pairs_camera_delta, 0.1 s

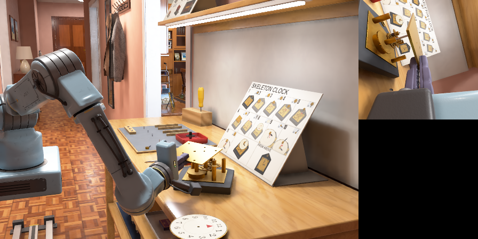R 14 107 978, 59 -33 74, -8 -93 -35, 3. Base. Camera 387, 0 -98 -19

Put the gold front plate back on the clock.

position x=+22 y=-12 z=+18 rotation rx=-3.5 ry=-11.7 rz=-1.4 grip=-3
